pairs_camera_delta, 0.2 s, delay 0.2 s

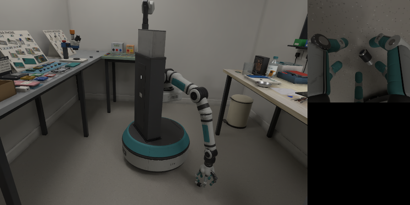R 377 577 1339, -6 92 38, -79 -27 55, 75, tips 0 -46 146, 44 -14 147, 27 37 147, -27 37 147, -44 -14 147. Base. Camera 1097, 5 -92 -38

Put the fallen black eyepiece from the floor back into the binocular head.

position x=-2 y=+39 z=+17 rotation rx=-0.4 ry=-0.4 rz=-0.5 grip=+1 thumb thumb_x=+0 thumb_y=+0 thumb_z=+0 index index_x=+0 index_y=+0 index_z=+0 middle middle_x=+0 middle_y=+0 middle_z=+0 ring ring_x=+0 ring_y=+1 ring_z=+0 little little_x=+0 little_y=+0 little_z=+0 | base forward=+0 left=+0 turn_left=+0.0
